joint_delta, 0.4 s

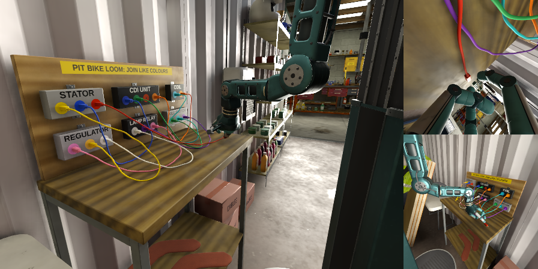R joints 42 -4 93 -5 -79 30, 330 -308 30, 26 -73 -63, 21 -60 77, 35, tips 0 30 107, 20 12 152, -20 12 153. Torso joints 830. Base. Camera 203 560 267, 25 -93 -27, -97 -25 -2

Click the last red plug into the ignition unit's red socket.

R524511448499547480499t500500500i501500500m500500500 B500500500
